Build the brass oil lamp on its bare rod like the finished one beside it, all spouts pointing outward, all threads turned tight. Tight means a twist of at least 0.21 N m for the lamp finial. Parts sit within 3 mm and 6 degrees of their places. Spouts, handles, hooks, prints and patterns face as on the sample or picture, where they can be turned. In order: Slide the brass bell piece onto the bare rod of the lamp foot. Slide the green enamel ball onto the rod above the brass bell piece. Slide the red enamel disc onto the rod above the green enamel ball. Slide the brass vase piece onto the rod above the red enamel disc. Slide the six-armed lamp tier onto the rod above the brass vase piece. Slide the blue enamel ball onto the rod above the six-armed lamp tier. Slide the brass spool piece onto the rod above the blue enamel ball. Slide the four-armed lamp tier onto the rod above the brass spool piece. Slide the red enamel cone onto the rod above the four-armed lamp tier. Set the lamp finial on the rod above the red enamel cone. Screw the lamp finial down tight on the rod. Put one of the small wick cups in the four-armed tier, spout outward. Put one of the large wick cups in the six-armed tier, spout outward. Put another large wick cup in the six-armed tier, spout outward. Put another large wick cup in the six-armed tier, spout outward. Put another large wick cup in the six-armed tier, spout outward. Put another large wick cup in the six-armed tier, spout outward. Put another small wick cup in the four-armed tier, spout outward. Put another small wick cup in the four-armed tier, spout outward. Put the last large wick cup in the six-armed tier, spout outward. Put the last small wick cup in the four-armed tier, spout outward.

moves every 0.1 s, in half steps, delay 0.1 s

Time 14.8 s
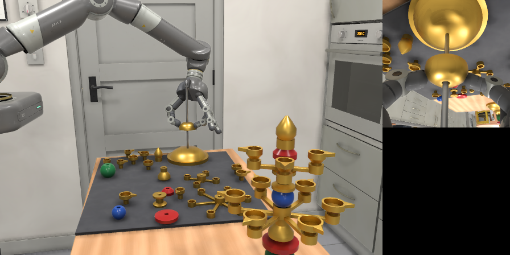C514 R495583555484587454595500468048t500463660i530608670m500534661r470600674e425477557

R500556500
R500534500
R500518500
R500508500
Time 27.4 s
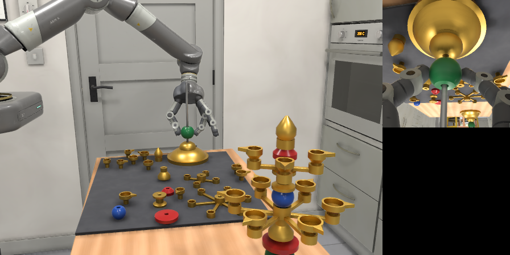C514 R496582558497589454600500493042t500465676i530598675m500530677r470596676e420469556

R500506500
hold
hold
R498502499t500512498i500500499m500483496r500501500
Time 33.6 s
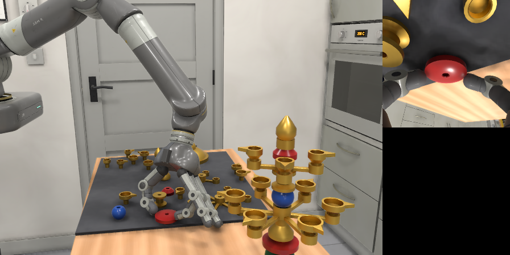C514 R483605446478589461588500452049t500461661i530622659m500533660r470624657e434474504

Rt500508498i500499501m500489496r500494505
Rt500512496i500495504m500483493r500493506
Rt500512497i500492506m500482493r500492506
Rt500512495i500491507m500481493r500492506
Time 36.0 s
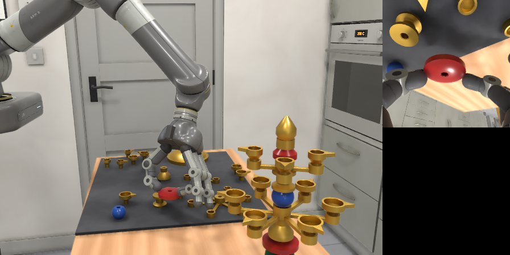C514 R487587453478589460587500452046t500462661i530595676m500532660r470594676e429465509

R520412550500504500500
R519414554
R518416556499504502500
R517418559
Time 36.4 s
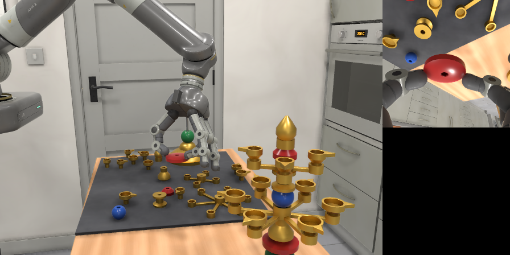C514 R490570463478589461587499450046t500462661i530595676m500532660r470595676e425458513

R515424565501504503500
R513428571499506502500
R510438578
R504448587500504500500
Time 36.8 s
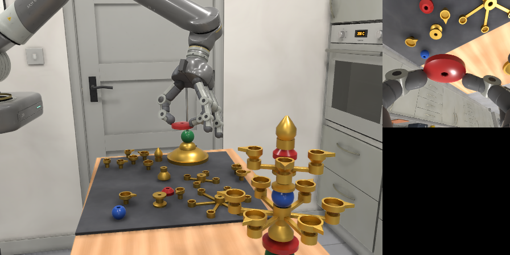C514 R494552480476589461585499447046t500462661i530595676m500532660r470595676e420453522

R500460594
R497474597
R498476599501496503500
R501468596501486503500
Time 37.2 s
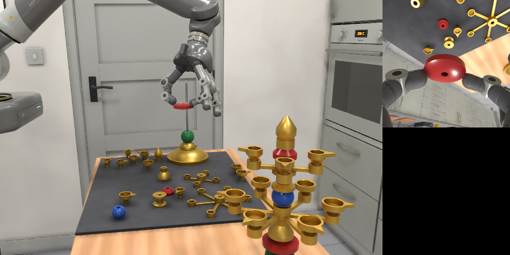C514 R493546499476589462584499446046t500462661i530595676m500532660r470595676e417451528

R504458593500482500500
R503452591500484500500
R505450591500486500500
R503454591500490500500
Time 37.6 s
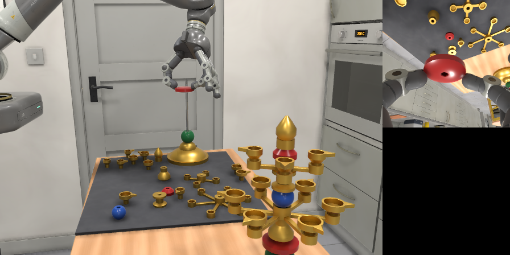C514 R494535522482589459591499458046t500462661i530595676m500532660r470595676e412449537

R502458592499492502500
R502460594499492502500
R502466594500492500500
R501472592502492501500
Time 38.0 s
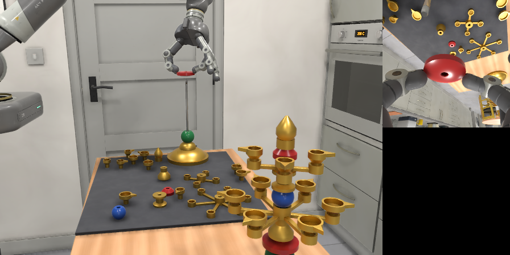C514 R495526543484589457593499464046t500462661i530595676m500532660r470595676e412452545

R500486575502494501500
R500504547500496500500
R500510523500496500500
hold
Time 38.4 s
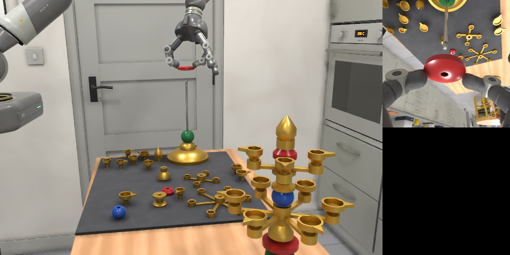C514 R495526555485589457595500467046t500462661i530595676m500532660r470595676e413456550

hold
hold
R500518500
R500534500
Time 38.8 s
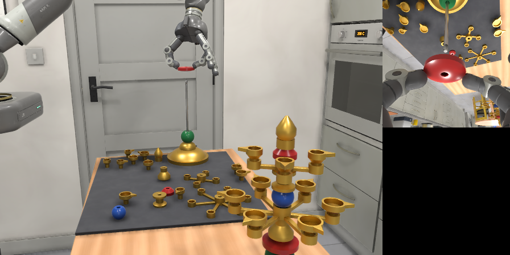C514 R495527555486589457595500468046t500462661i530595676m500532660r470595676e413456550

R500538500
R500532500
R499526497
R499528497500500500500
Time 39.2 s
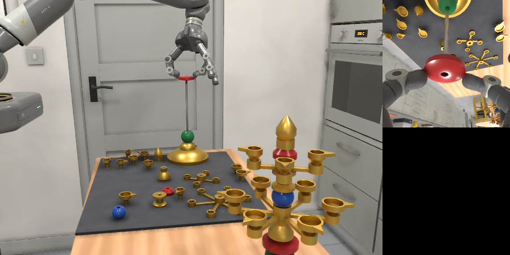C514 R495535555486589457595500468046t500462661i530595676m500531660r470595676e414457551

R500550500
R501578504497500501500
R501596504495500502500e524534509
R501602504
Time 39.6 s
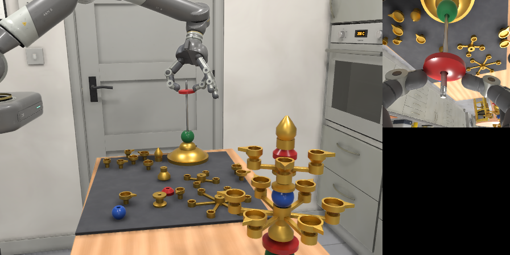C514 R495550555484588455595500468046t500462661i530595676m500531660r470595676e417462552

R501606503498500499500
R499602502
R499584504
R499562502
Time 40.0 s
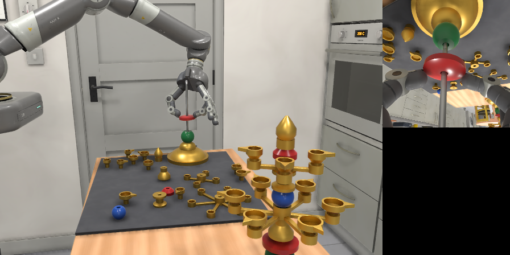C514 R495572555484587454595500467046t500462661i530595676m500531660r470595676e422471554

R499540502
R501522503
R501508503
hold
